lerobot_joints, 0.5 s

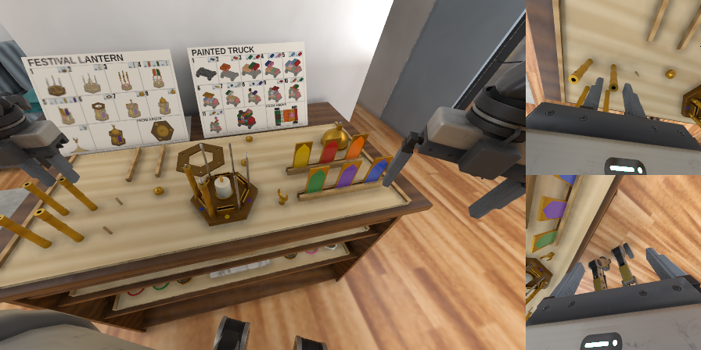R joints 112 55 -96 121 -73 94 -97, 359 -203 194, 0 0 -100, -31 -95 0, 110. L joints 115 100 -106 107 -92 100 -148, 304 503 128, -1 0 -100, 42 -91 0, 36. Torso joints 354. Base. Head 12 46. Camera 119 17 429, 68 14 -72, 21 -98 0
{"right_j1.pos": 112.5, "right_j2.pos": 55.5, "right_j3.pos": -96.4, "right_j4.pos": 121.0, "right_j5.pos": -73.0, "right_j6.pos": 93.7, "right_j7.pos": -96.6, "right_grip.pos": 100, "left_j1.pos": 115.2, "left_j2.pos": 100.4, "left_j3.pos": -105.9, "left_j4.pos": 107.0, "left_j5.pos": -91.5, "left_j6.pos": 100.2, "left_j7.pos": -148.3, "left_grip.pos": 32, "t1.pos": 354.4, "forward.pos": 0.0, "left.pos": 0.0, "turn_left.pos": 0.0, "pan.pos": 12.0, "tilt.pos": 45.9}

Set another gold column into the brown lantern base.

{"right_j1.pos": 112.5, "right_j2.pos": 55.5, "right_j3.pos": -96.4, "right_j4.pos": 121.0, "right_j5.pos": -73.0, "right_j6.pos": 93.7, "right_j7.pos": -96.6, "right_grip.pos": 100, "left_j1.pos": 113.3, "left_j2.pos": 101.2, "left_j3.pos": -107.5, "left_j4.pos": 107.8, "left_j5.pos": -92.6, "left_j6.pos": 96.3, "left_j7.pos": -148.3, "left_grip.pos": 32, "t1.pos": 354.4, "forward.pos": 0.0, "left.pos": 0.1, "turn_left.pos": 0.0, "pan.pos": 12.1, "tilt.pos": 45.9}
